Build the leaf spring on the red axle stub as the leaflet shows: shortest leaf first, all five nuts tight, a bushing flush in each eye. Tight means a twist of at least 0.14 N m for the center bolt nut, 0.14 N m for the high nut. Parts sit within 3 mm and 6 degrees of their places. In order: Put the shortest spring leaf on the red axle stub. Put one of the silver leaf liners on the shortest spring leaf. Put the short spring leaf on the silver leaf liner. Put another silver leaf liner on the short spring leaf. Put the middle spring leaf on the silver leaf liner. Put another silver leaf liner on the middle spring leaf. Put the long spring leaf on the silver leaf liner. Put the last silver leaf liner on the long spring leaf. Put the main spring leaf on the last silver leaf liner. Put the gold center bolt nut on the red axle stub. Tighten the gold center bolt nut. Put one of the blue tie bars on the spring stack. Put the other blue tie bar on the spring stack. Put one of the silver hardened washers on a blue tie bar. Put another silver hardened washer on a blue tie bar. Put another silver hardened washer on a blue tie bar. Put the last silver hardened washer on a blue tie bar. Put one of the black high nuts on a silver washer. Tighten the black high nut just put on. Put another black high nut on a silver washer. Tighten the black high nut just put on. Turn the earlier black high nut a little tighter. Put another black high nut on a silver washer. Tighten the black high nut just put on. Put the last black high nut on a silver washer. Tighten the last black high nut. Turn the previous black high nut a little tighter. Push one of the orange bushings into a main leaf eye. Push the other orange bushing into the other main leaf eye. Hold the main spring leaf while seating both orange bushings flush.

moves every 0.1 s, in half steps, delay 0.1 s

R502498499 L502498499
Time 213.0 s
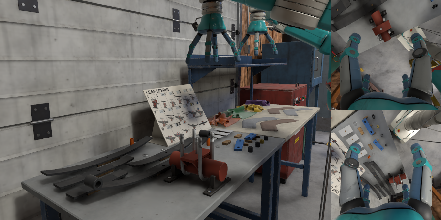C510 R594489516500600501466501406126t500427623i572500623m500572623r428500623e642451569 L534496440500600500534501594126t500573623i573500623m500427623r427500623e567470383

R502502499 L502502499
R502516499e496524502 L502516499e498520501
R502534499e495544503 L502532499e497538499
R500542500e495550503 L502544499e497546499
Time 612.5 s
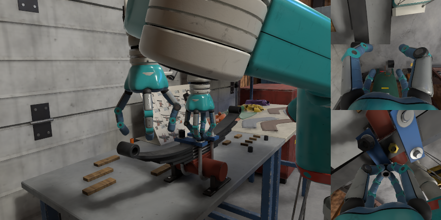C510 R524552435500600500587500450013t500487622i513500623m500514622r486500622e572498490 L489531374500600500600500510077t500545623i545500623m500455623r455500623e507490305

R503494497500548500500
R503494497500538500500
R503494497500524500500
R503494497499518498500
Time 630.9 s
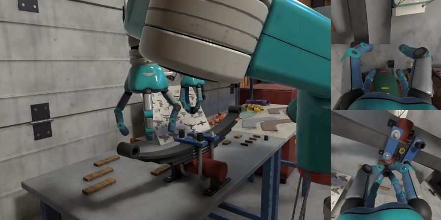C510 R521537461500600500412500453015t500487623i516500623m500515623r488500623e579495505 L489531374500600500600500510077t500545623i545500623m500455623r455500623e507490305

R500530497t501510495m503486493
R503512497501500502500t501510495m503486493
Rt501510495m503486493
Rt501510495m503486493
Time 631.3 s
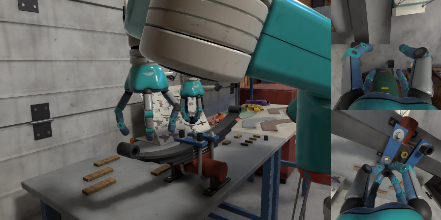C510 R521544461500600500413500450015t500487623i516500623m500515623r488500623e578499504 L489531374500600500600500510077t500545623i545500623m500455623r455500623e507490305

Rt501510495m503486493
Rt501510495m503486493
Rt501510495m503486493
Rt501510495m503486493
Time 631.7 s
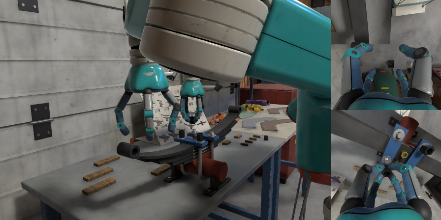C510 R521544461500600500413500450015t500487623i516500623m500515623r488500623e579499505 L489531374500600500600500510077t500545623i545500623m500455623r455500623e507490305

Rt501510495m503486493r511500495
Rt501510495m503486493
Rt501510495m503486493
Rt501510495i485500492m503486493
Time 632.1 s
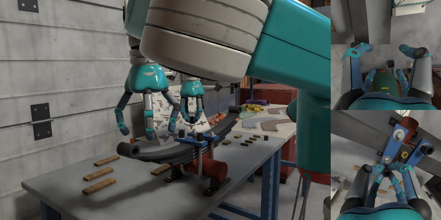C510 R521544461500600500413500450015t500487623i516500623m500515623r488500623e579499505 L489531374500600500600500510077t500545623i545500623m500455623r455500623e507490305

R507506496t501510495m503486493
R515514493502500499500t501510495m503486493
R512516495t501510495m503486493
R505512496t501510495m503486493
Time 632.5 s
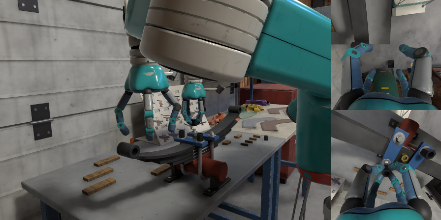C510 R523547460501600500413501450015t500487623i516500623m500515623r488500623e579501505 L489531374500600500600500510077t500545623i545500623m500455623r455500623e507490305

Rt501510495m503486493
Rt501510495m503486493
Rt501510495m503486493
Rt501510495m503486493
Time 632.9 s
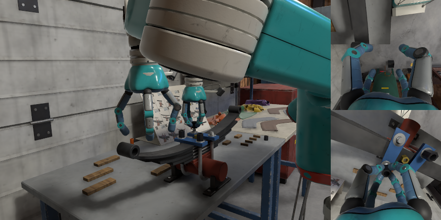C510 R523548460501600500413501450015t500487623i516500623m500515623r488500623e579502505 L489531374500600500600500510077t500545623i545500623m500455623r455500623e507490305

Rt501510495m503486493
R503498500t501510495m503486493r510500494
R503500500t501510495m504486493
R500502500t501510495m504486493
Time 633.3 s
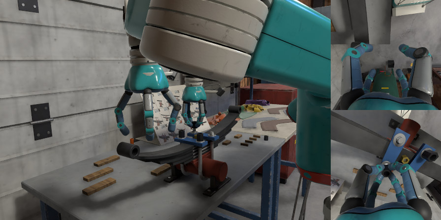C510 R523548460501600500413501450015t500487623i516500623m500515623r488500623e579502505 L489531374500600500600500510077t500545623i545500623m500455623r455500623e507490305

R499502498t501510495m504486493
R499500498t501510495m504486493r510499495
R500498500t501510495m504486493
R501500502t501510495m504486493
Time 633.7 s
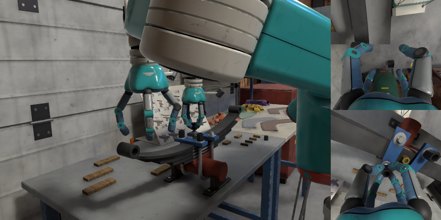C510 R522549460501600500413501450015t500487623i516500623m500515623r488500623e579502505 L489531374500600500600500510077t500545623i545500623m500455623r455500623e507490305

R503502500t501510495m504486493
R502502499t501510495m504486493
R502502499t501510495m504486493
Rt501510495m504486493
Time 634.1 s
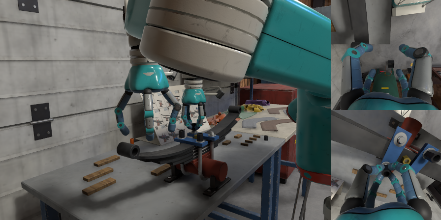C510 R522550460501600500413501450015t500487623i516500623m500515623r488500623e579503505 L490531374500600500600500510077t500545623i545500623m500455623r455500623e507490305

R502496499t501510495m504486493
Rt501510495m504486493
Rt501510495m504486493
Rt501510495m504486493
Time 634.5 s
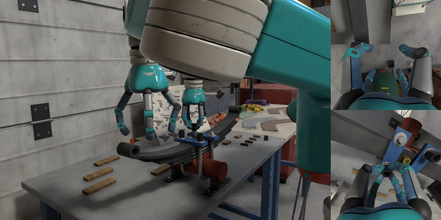C510 R522550460501600500413501450015t500487623i516500623m500515623r488500623e579503505 L489531374500600500600500510077t500545623i545500623m500455623r455500623e507490305

Rt501510495i485499492m504486493
Rt501510495m504486493
R502498499501510502500t501514492i478499486m504481489r516499491
R502498499501532502500t501517489i474499483m504476485r521499487
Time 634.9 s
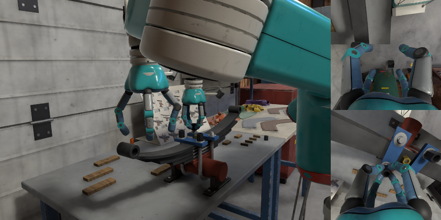C510 R522550460501600500413501451015t500487623i515500623m500515623r488500623e579503505 L489531374500600500600500510077t500545623i545500623m500455623r455500623e507490305

R503496500500560500500t501518490i474499483m504476485r521499487
R504496499500588500500t501517490m504476485r521499487
R503496497500606500500t501517490i475499484m504476485
R503496497500614500500t501517490i475499484m504476485
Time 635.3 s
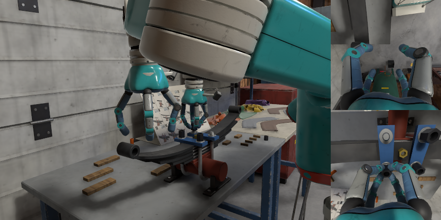C510 R523550460500600501400500502014t500487623i515500623m500515623r488500623e579503505 L489531374500600500600500510077t500545623i545500623m500455623r455500623e507490305

R505496496500614500500t501517490i475499484m504476485
R503496495500614500500t501517490i475499484m504476485
R503496495500614500500t501517490m504476485
R502496493500614500500t501517490m504476485
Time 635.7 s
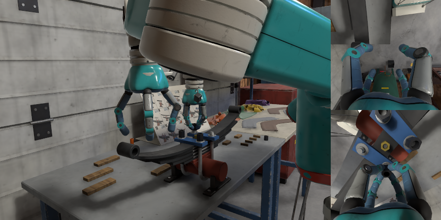C510 R523550460500600501437500578014t500487623i515500623m500515623r488500623e579502505 L489531374500600500600500510077t500545623i545500623m500455623r455500623e507490305

R501496494500614500500t501517490m504476485
R501496494500612500500t501517490m504475485
R499496493500612500500t501517490m504476485e495506494
R498496494500614500500t501517490m504475485r520499488
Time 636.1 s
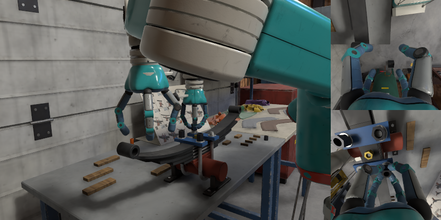C510 R523550460500600501518499598014t500487623i515500623m500515623r488500623e579502505 L489531374500600500600500509077t500545623i545500623m500455623r455500623e507490305

R498496494500614500500t501517490m504475485
R498496494500612500500t501517490m505475485
R496496495500614500500t501517490m505475485
R497496497501614502500t501517490m505475485
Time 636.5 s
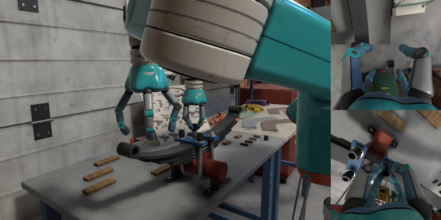C510 R522550459501600501587499550014t500487623i515500623m500515623r488500623e578503504 L490531374500600500600500510077t500545623i545500623m500455623r455500623e507490305

R497494497501614502500t501517490m505475484
R496494498500614500500t501517490m505475484
R497496500500614500500t501517490m505475484e496504495 L502498499
R497494500501614502500t501517490m505475484
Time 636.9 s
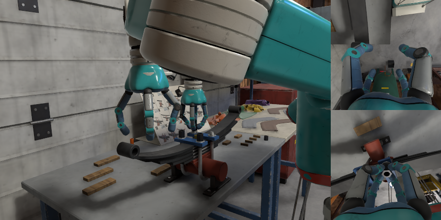C510 R522550460501600501594499466014t500487623i515500623m500515623r488500623e578503504 L490531374500600500600500510077t500545623i545500623m500455623r455500623e507490305

R497494500501612502500t501517490m505475484
R498494501500612500500t501517490m505475484
R498494501500614500500t501517490m505475484
R500494503501614502500t501517490m505475484e501506502
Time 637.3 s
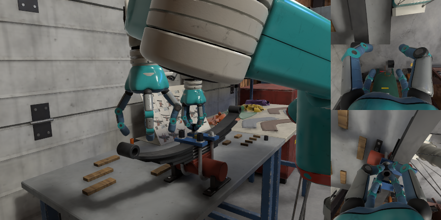C510 R522550460501600501535500406014t500487623i515500623m500515623r488500623e578503504 L490531374500600500600500510077t500545623i545500623m500455623r455500623e507490305

R501494502501614502500t501517490m505475484
R501494502500616500500t501517490m505475484
R501494502500594500500t501517490m505475485r519500489
R500494500500546500500t501517490m505475485
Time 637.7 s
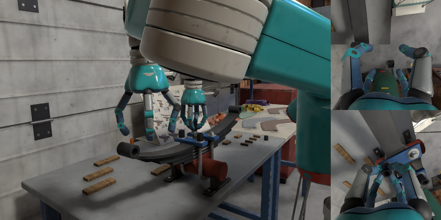C510 R522550460501600501453501412014t500487623i515500623m500515623r488500623e579504505 L489531374500600500600500510077t500545623i545500623m500455623r455500623e507490305

R500494500500512500500t501517490m505475485
Rt501517490m505475485
Rt501517490m505475484
Rt501517490m505475484
R500490500t501517490m505475484
Rt501517490m505475484
R500490500t501517490m505475484
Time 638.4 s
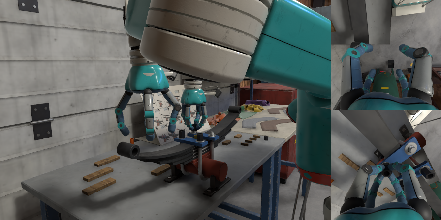C510 R522550460501600501443501418014t500487623i515500623m500515623r488500623e579504505 L489531374500600500600500509077t500545623i545500623m500455623r455500623e507490305

Rt501517490m505475484
Rt501517490m505475484
Rt501517490m505475484
Rt501517490m505475484
Rt501517490m506475484
R502496499t501517490m506475484r518500489
Rt501517490m506475484
R502496499t501517490m506475484
Rt502517490m506475484
R502496499500498500500t501511494i482500491m502483491r512500494
R502492499500494500500t500503499i496500499m501496499r503500499
R502490499500484500500t500499500i501500500m500501500r499500500
